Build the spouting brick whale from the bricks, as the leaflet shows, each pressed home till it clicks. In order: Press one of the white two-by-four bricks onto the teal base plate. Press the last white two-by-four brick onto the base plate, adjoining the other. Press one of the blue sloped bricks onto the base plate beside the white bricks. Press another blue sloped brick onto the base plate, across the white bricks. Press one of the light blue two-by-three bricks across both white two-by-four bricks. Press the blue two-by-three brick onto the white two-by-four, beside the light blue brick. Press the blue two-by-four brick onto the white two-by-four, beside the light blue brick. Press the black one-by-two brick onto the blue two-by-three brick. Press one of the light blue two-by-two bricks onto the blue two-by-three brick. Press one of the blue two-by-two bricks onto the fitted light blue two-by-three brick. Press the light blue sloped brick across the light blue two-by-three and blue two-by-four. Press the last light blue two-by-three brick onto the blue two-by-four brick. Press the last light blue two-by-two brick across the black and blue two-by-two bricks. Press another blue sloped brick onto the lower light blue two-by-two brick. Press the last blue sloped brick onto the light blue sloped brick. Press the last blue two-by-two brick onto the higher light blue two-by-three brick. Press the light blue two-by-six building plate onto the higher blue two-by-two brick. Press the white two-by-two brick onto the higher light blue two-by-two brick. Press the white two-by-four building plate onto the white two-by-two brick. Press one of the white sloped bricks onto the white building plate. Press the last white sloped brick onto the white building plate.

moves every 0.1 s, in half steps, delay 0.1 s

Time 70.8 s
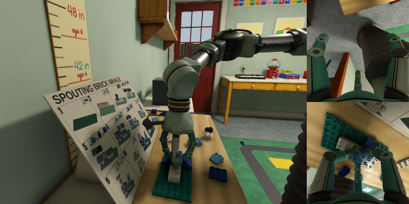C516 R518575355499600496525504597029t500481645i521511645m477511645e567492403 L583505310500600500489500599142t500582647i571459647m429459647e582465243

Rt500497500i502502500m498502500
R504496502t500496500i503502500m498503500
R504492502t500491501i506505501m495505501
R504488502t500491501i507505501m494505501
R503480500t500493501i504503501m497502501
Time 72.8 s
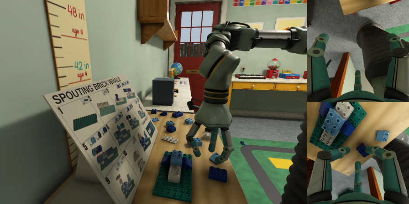C516 R543568349499600499599500484046t500469646i526515647m473516647e568486411 L583505310500600500489500599142t500582647i571459647m429459647e582465243

R531528493502550499500
R517526496500530500500
R509516498
R506508501
hold
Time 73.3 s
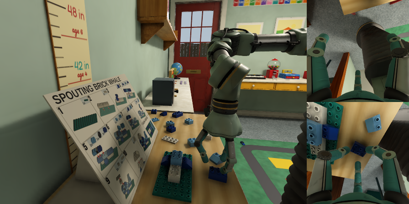C516 R546573348500600500592500462046t500469646i526515647m473516647e568490411 L583505310500600500489500599142t500582647i571459647m429459647e582465243

hold
hold
R501510502
R501524502
R501534502
R503532500
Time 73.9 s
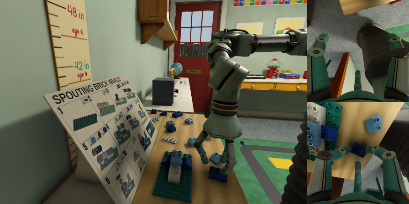C516 R546576348500600500592500462046t500469646i526515647m473516647e568492411 L583505310500600500489500599142t500582647i571459647m429459647e582465243

R503524500
R502516499
hold
hold
hold
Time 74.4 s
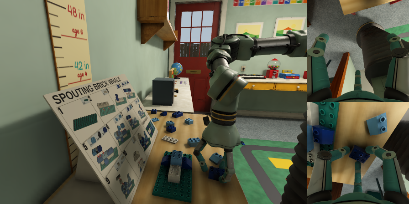C516 R546580348500600500592500462046t500469646i526515647m473516647e568495410 L583505310500600500489500599142t500582647i571459647m429459647e582465243

Rt500503500i496498500m503498500
Rt500511500i489494500m510494500
R501498502t500511500m510494500
Rt500511500i490494499m510494500
Rt500502498i494497496m505497497
R504500502t500507495i487492492m512493493
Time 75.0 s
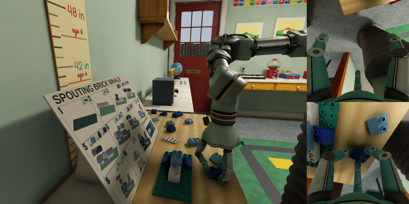C516 R546580348500600500592500462033t500476648i521512649m478513648e568495410 L583505310500600500489500599142t500582647i571459647m429459647e582465243

Rt500513493i480489488m519490489
Rt500514493i480489489m520490489
Rt500514494i480490490
hold
Rt500513495m519491491
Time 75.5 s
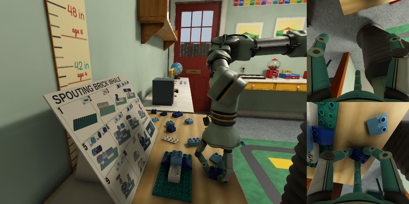C516 R546581348500600500592500462031t500477645i520511646m479511646e568495410 L583505310500600500489500599142t500582647i571459647m429459647e582465243

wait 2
R501488502
R501476502
R497456505500508500500
R489444512500522500500
R475442526500546500500
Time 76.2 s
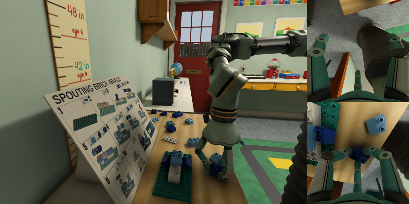C516 R546576348500600500592500460031t500477646i520511646m479511646e568492411 L583505310500600500489500599142t500582647i571459647m429459647e582465243

R462450539500568500500
R451462551502586499500i480491490m520492491
R445470556500596500500
R443478560500600500500
R443484560500602500500
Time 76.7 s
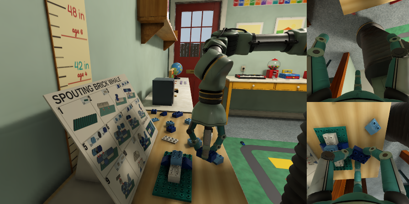C516 R537567357500600500557500418031t500477646i520511646m479512646e570489417 L583505310500600500489500599142t500582647i571459647m429459647e582465243

R446490557500598500500
R448492553501592502500
R456496544501578502500
R464498538501564502500
R478504526500544500500
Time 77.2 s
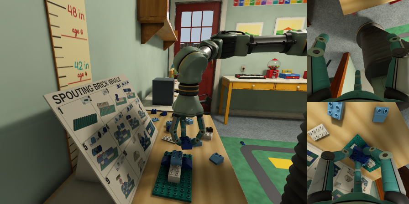C516 R525566369500600500493500400031t500477646i520511646m479512646e571491420 L583505310500600500489500599142t500582647i571459647m429459647e582465243

R487506516500526500500
R497504505500512500500
hold
hold
hold
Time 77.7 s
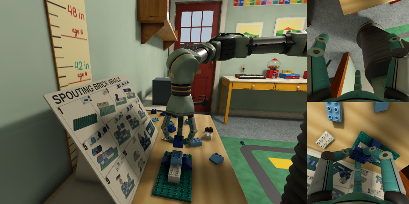C516 R523567371500600500476501403031t500477646i520511646m479512646e571493420 L583505310500600500489500599142t500582647i571459647m429459647e582465243

hold
hold
R502498499
Ri479492490m520492490
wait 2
R503498500
R504502502500500503500
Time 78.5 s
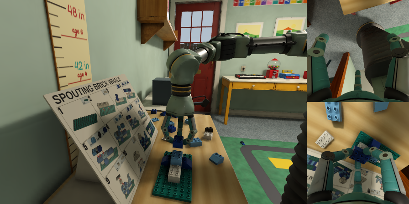C516 R522567371500600500477501403031t500477646i520512646m478512646e571493420 L583505310500600500489500599142t500582647i571459647m429459647e582465243

R504512502
R503520500
R503524497
R502520496t500512495m521492490
R502514496
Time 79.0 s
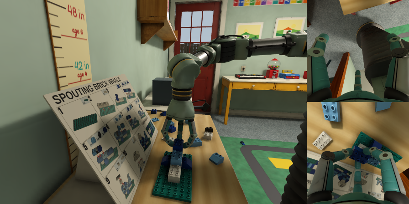C516 R523571371499600500477500403031t500477646i520512646m478512646e571495420 L583505310500600500489500599142t500582647i571459647m429459647e582465243

R502510499
R503508500
R503506500
hold
hold
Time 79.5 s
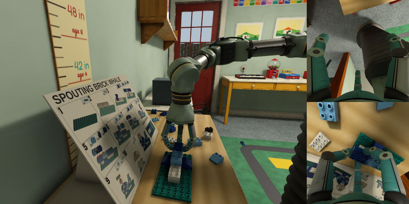C516 R522574371499600500477500403031t500477646i520512646m479512646e571497420 L583505310500600500489500599142t500582647i571459647m429459647e582465243

Rm522493489
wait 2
R502502499510502497500
R502504496520502496500
R502506493529500494500
R502510493529500494500
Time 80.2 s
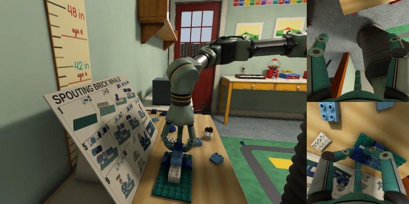C516 R522574370501600509476509403031t500477646i521511646m479512645e569495414 L583505310500600500489500599142t500582647i571459647m429459647e582465243

R502512496522500495500i479492490m521493491
R502514499
R503514500
hold
hold
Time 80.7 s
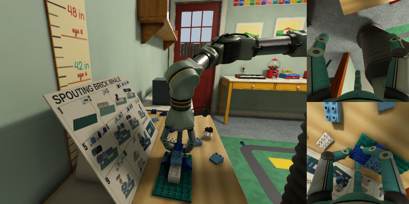C516 R522575370503598517476518405031t500476646i521510646m479511645e568495408 L583505310500600500489500599142t500582647i571459647m429459647e582465243

hold
R504512502495500497500
R503514503488500495500i479495491m520494492
R503514503488500495500
hold
hold
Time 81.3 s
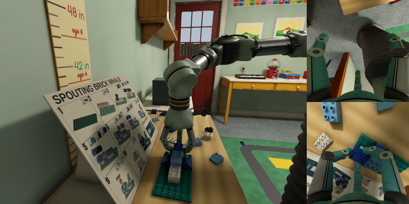C516 R522575370505599512476513404031t500476646i521510646m479511645e568496410 L583505310500600500489500599142t500582647i571459647m429459647e582465243

hold
R503504500t500510496i485495494m515495495
R503498500t500503499i494499499m505499499
R503496500t500499500i501500500m499500500
Rt500498500i501501500m498501500
R504496502t500497500i502502500m498502500
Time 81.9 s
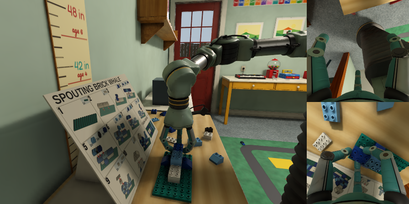C516 R522575370506599511476512404035t500474647i523510646m477511645e568496410 L583505310500600500489500599142t500582647i571459647m429459647e582465243

R504494502t500496500i503502500m497503500
R503492500t500495500i505505500m495504501
R503490500m495504501
R503482500m498502501
R504472502500498500500t500496500i504503500m497503500
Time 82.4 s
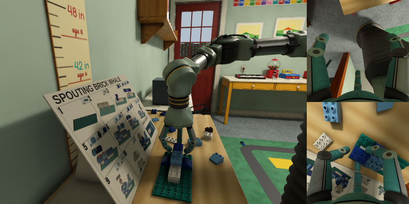C516 R522574370505599512476513404047t500469646i527515646m472515646e568495410 L583505310500600500489500599142t500582647i571459647m429459647e582465243

R505464512500496500500m498502500
R507462528500492500500
R512470568497482500500
R519482608494470499500
R523492639494462499500
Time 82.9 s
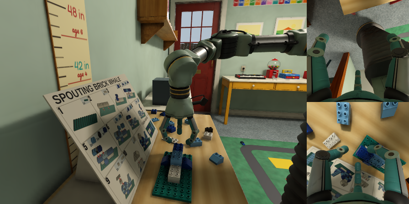C516 R524567379504599511486512402054t500465647i530517646m470517646e571490420 L583505309500600500489500599142t500582647i571459647m429459647e582465243

R527496649494458499500
R527496649494458499500
R527498649496458498500
R527500649496458498500
R525500647497458500500
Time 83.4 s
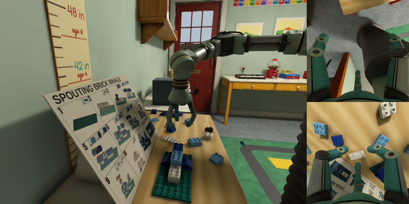C516 R529567411502600508517507402054t500465647i530517646m470517646e583488446 L583505310500600500489500599142t500582647i571459647m429459647e582465243

R527502649497458500500e565490579
R527502649496458501500
R527504649496458501500
R525504647496458501500
R527506646498458501500
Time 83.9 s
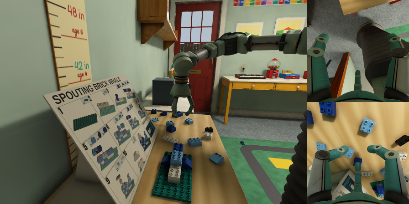C516 R534569443500600505546504411054t500465647i530517646m470517646e598487462 L583505310500600500489500599142t500582647i571459647m429459647e582465243

R526508642498458501500
R523512626498462501500
R519514606500468503500
R514514574500478503500
R510514546501486502500
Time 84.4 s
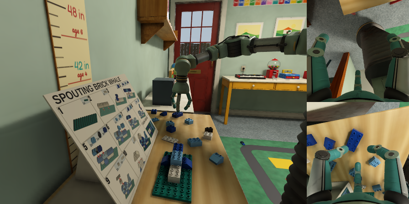C516 R538572469497600503567504426054t500465647i530517646m470517646e607490469 L583505310500600500489500599142t500582647i571459647m429459647e582465243

hold
hold
hold
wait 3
R502496496
hold
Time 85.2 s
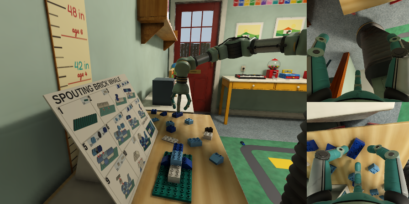C516 R539573472497600503569504428054t500465647i530517646m470517646e607490469 L583505310500600500489500599142t500582647i571459647m429459647e582465243

hold
hold
R503508497
R503522497
R503532497
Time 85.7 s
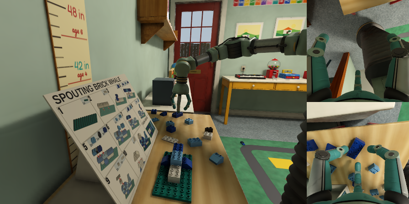C516 R539575472497600503569504428054t500465647i530517646m470517646e607491469 L583505310500600500489500599142t500582647i571459647m429459647e582465243

R502532499
R502524499
R502514499
hold
hold
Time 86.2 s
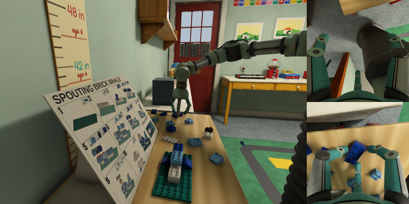C516 R538580472497600503569504428054t500465647i530517646m470517646e606494468 L583505310500600500489500599142t500582647i571459647m429459647e582465243

hold
Rt500505500i496498500m503498500
R503498497
Rt500505500m503498500
Rt500505500i496498500m503498500
Rt500499500m503498500
Rt500499500i501500500m504498500
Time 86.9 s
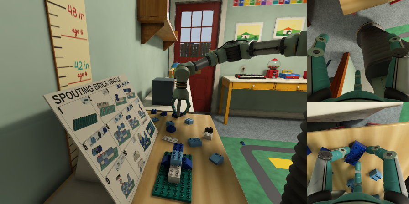C516 R539581472497600503569504428045t500470647i526516646m473516646e606494468 L583505310500600500489500599142t500582647i571459647m429459647e582465243

hold
Rt500502500i499499500m500499500
Rt500511496i488493496m509494496
Rt500520492i477487490m519488490
Rt500524489i473484485m526484485
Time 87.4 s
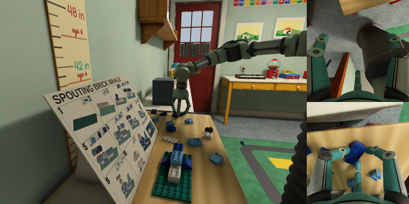C516 R539581472497600503569504428039t500471646i522514645m478514646e606494468 L583505310500600500489500599142t500582647i571459647m429459647e582465243

Rt500523490i482485489m520484488
Rt500525489i488485491m513485491
Rt500524490i495486495m505486495
R502496499i491486493m509486493
hold
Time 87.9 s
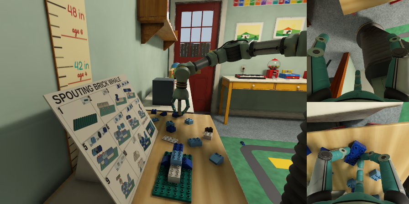C516 R539581472497600503569504428023t500471646i507513640m493513640e606494468 L583505310500600500489500599142t500582647i571459647m429459647e582465243

hold
hold
R503486497
R502474496500498500500
R500456484
R498446466500496500500
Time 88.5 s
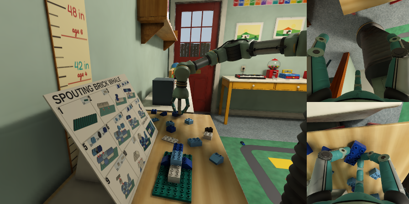C516 R538578471497600503570504428023t500471646i507513640m493513641e606493468 L583505310500600500489500599142t500582647i571459647m429459647e582465243

R493444431500492500500
R487448399500486500500
R482458370500482500500
R479464354500482500500e450478461
R478472344502482499500e441480450
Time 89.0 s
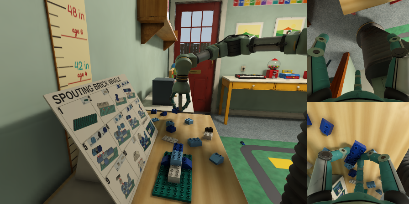C516 R535568451497600503576504435023t500471646i507513640m493513641e602487466 L583505310500600500489500599142t500582647i571459647m429459647e582465243

R479476342500480500500e435484442
R479482342500480500500e429490432
R480484343500480500500e428492425
R479486342500480500500e426496416
R479488342501480502500e427498407
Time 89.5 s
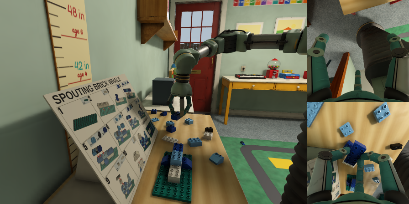C516 R530565417497600503585504447023t500471646i507513640m493513641e588484452 L583505310500600500489500599142t500582647i571459647m429459647e582465243

R479490342501480502500e428502399
R479494342501480502500e434502391
R479494342500480500500
R477496343498480501500
R478496344498480501500
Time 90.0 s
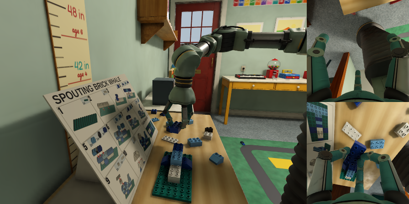C516 R524564383496600503592505460023t500471646i507513640m493513641e574484430 L583505310500600500489500599142t500582647i571459647m429459647e582465243

R478498344498480501500
R482502349500480500500
R481504357501482502500
R484506379501484502500
R488510404500488503500
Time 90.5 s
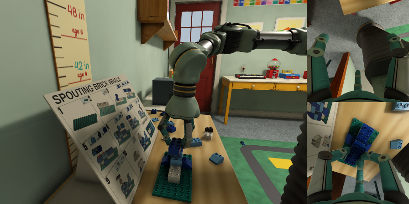C516 R519565352495600503596505473023t500471646i507513640m493513641e567487402 L583505310500600500489500599142t500582647i571459647m429459647e582465243

R493512438498492501500
R498512466
R500508487
hold
hold
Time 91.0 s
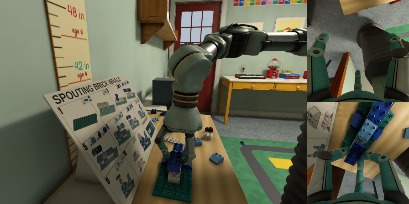C516 R518567343495600502597505477023t500471646i507513640m493513641e567489393 L583505310500600500489500599142t500582647i571459647m429459647e582465243

hold
hold
hold
R503498503
R502498506
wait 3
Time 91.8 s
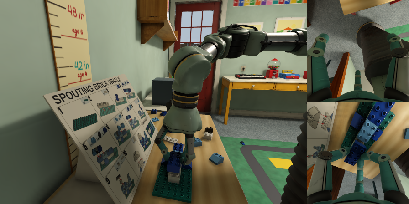C516 R518567344495600502597506477023t500471646i507513640m493513641e567490394 L583505310500600500489500599142t500582647i571459647m429459647e582465243

R504500502
R504504502
R504512502
R504520502
R503522503
R504520505
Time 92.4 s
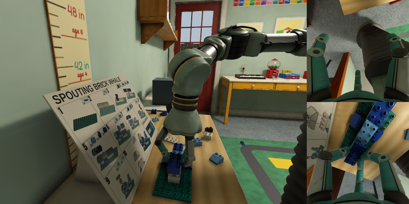C516 R518570344495600502597506477023t500471646i507513640m493513641e567492393 L583505310500600500489500599142t500582647i571459647m429459647e582465243

R504514505
R503512503
R503508503
R501506502
hold
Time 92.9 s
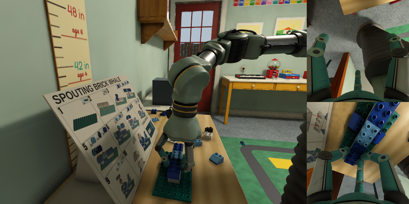C516 R518574344495600502597506477023t500471646i507513640m493513641e567494393 L583505310500600500489500599142t500582647i571459647m429459647e582465243

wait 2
R504502502
R503506500
R503510503
R503512503
R503514503
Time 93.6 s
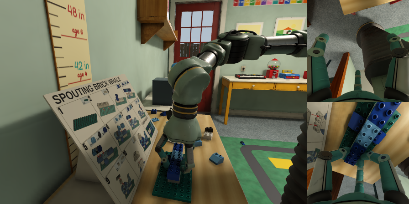C516 R518574344494600502597506477023t500471646i507513640m493513641e567494393 L583505310500600500489500599142t500582647i571459647m429459647e582465243

R503516503
R503518503
R503520503
hold
hold
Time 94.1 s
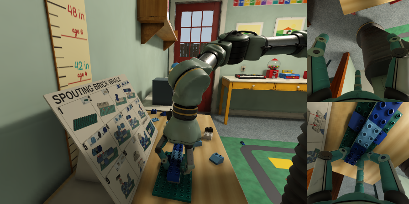C516 R518575344494600502597506477022t500472646i506513640m493513640e567495393 L584505310500600500489500599142t500582647i571459647m429459647e582465243

hold
R504520505493500501500
R505522506486500501500
hold
hold
